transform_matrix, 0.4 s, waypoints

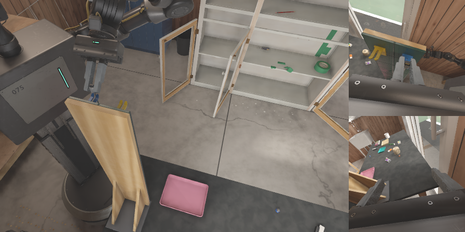R 405 -391 273, 89 28 -36, 26 -96 -11, 110. L 399 41 759, 36 -73 -58, -90 -44 0, 13. Base. Camera 791 -145 1171, -35 48 -81, 79 61 3
right matrix: 0.378 0.257 0.890 0.405 -0.004 -0.960 0.279 -0.391 0.926 -0.109 -0.362 0.273; gripper: 0.110
left matrix: 0.255 -0.897 0.361 0.399 -0.517 -0.442 -0.733 0.041 0.817 0.000 -0.576 0.759; gripper: 0.013
base: 0.000 0.000 0.000

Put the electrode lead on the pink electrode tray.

right matrix: 0.378 0.257 0.890 0.405 -0.004 -0.960 0.279 -0.391 0.926 -0.108 -0.362 0.273
left matrix: 0.253 -0.898 0.361 0.386 -0.518 -0.441 -0.733 0.075 0.817 -0.001 -0.576 0.763; gripper: 0.009
base: 0.000 0.000 0.001
